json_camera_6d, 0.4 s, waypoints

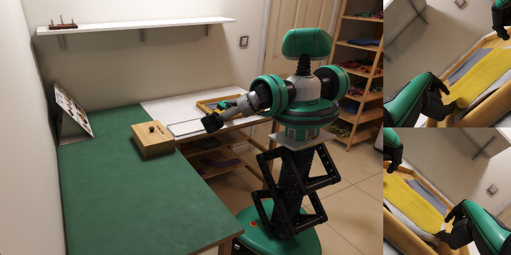R 413 -157 1927, -23 53 82, -48 -79 37, 12, tips 15 28 124, 15 66 125, 6 44 73, -10 40 63, -22 39 57. L 213 -109 1851, -23 53 81, 25 84 -48, 12, tips 15 -28 124, 15 -66 126, 6 -45 71, -10 -40 64, -22 -39 57. Base. Camera 815, 0 -88 -47
{"right": {"position": [0.413, -0.157, 1.927], "rotation": [-0.844, 0.308, -0.439, -0.483, -0.792, 0.373], "gripper": 0.012, "thumb": [0.015, 0.028, 0.124], "index": [0.015, 0.066, 0.125], "middle": [0.006, 0.044, 0.073], "ring": [-0.010, 0.040, 0.063], "little": [-0.022, 0.039, 0.057]}, "left": {"position": [0.213, -0.109, 1.851], "rotation": [0.939, -0.094, 0.330, 0.252, 0.841, -0.479], "gripper": 0.012, "thumb": [0.015, -0.028, 0.124], "index": [0.015, -0.066, 0.126], "middle": [0.006, -0.045, 0.071], "ring": [-0.010, -0.040, 0.064], "little": [-0.022, -0.039, 0.057]}, "base": [0.000, 0.000, 0.000]}

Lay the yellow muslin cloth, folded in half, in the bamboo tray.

{"right": {"position": [0.416, -0.158, 1.927], "rotation": [-0.844, 0.308, -0.439, -0.483, -0.792, 0.373], "gripper": 0.011, "thumb": [0.015, 0.028, 0.124], "index": [0.015, 0.066, 0.125], "middle": [0.006, 0.044, 0.074], "ring": [-0.010, 0.040, 0.065], "little": [-0.021, 0.040, 0.059]}, "left": {"position": [0.210, -0.108, 1.848], "rotation": [0.939, -0.094, 0.330, 0.252, 0.841, -0.479], "gripper": 0.013, "thumb": [0.015, -0.027, 0.124], "index": [0.015, -0.066, 0.125], "middle": [0.006, -0.044, 0.074], "ring": [-0.010, -0.040, 0.065], "little": [-0.021, -0.039, 0.060]}, "base": [0.000, 0.000, 0.000]}
